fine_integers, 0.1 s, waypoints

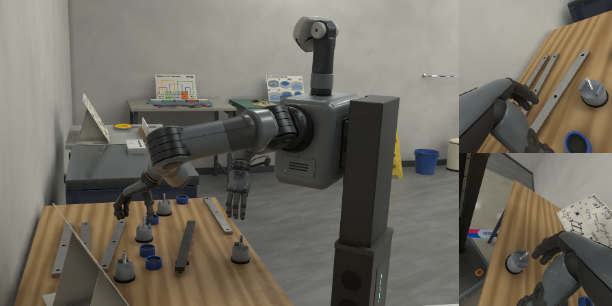R 314 -24 143, 0 0 -100, -36 93 0, 69, tips 16 4 124, 27 89 125, 6 89 124, -16 89 121. L 572 207 140, 0 0 -100, -98 -19 0, 76, tips 17 0 124, 28 -93 125, 6 -93 125, -17 -93 121. Base. Camera -495 1422 712, 50 -84 -22, -86 -52 3
31376,-2370,14288,-5742,30837,10,6861,1637,393,12371,2738,8863,12467,560,8946,12430,-1639,8944,12145,57239,20659,13966,24209,-19996,-12,7601,1669,-49,12392,2778,-9287,12492,560,-9311,12481,-1671,-9285,12118,0,0,0

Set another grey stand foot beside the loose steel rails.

35831,-10019,14980,754,31407,-3,6876,1650,360,12364,2764,8877,12467,560,8870,12519,-1620,8875,12141,61592,13410,12401,27036,-16067,6,7585,1682,-48,12393,2742,-9261,12489,560,-9267,12479,-1637,-9309,12116,-1,0,0
